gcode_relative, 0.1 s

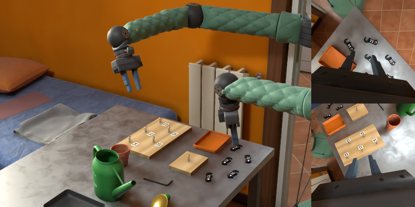R 918 -232 186, -10 50 -86, 96 28 6, 32. L 663 110 79, -17 3 -98, 43 90 -5, 48. Camera 1500 1529 961, -32 -85 -41, -93 37 -3

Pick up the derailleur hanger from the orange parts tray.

T1 G91 G1 X3.9 Y2.0 Z-2.5 A0.5 B1.0 C-2.5 S32.2
T2 G91 G1 X-2.5 Y-8.9 Z-7.5 A0.7 B0.3 C7.7 S47.5
